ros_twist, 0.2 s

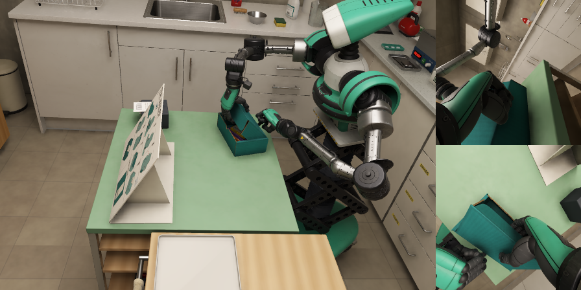R 446 -18 913, -63 -17 -76, 73 20 -65, 48, tips 15 17 125, 21 84 125, 4 76 125, -12 85 122, -27 91 109. L 361 -20 863, 48 -49 -73, -1 82 -57, 0, tips 21 -45 81, 17 -48 124, 6 -43 74, -10 -40 66, -22 -39 59. Base. Camera 814 1175 1683, -19 -78 -60, -98 17 9

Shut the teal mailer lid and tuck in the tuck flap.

right_twist: {linear: {x: 0.029, y: 0.004, z: -0.001}, angular: {x: -0.02, y: -0.03, z: -0.03}}
right_gripper: {position: 0.050}
right_thumb: {thumb_x: 0.005, thumb_y: 0.002, thumb_z: -0.003}
right_index: {index_x: 0.000, index_y: 0.006, index_z: 0.000}
right_middle: {middle_x: -0.004, middle_y: -0.014, middle_z: 0.004}
right_ring: {ring_x: 0.000, ring_y: -0.006, ring_z: 0.000}
right_little: {little_x: 0.002, little_y: -0.013, little_z: 0.003}
left_twist: {linear: {x: 0.000, y: 0.000, z: 0.000}, angular: {x: 0.00, y: 0.00, z: 0.00}}
left_gripper: {position: 0.000}
left_thumb: {thumb_x: 0.000, thumb_y: 0.000, thumb_z: 0.000}
left_index: {index_x: 0.000, index_y: 0.000, index_z: 0.000}
left_middle: {middle_x: 0.000, middle_y: 0.000, middle_z: 0.000}
left_ring: {ring_x: 0.000, ring_y: 0.000, ring_z: 0.000}
left_little: {little_x: 0.000, little_y: 0.000, little_z: 0.000}
cmd_vel: {linear: {x: 0.000, y: 0.000}, angular: {z: 0.00}}
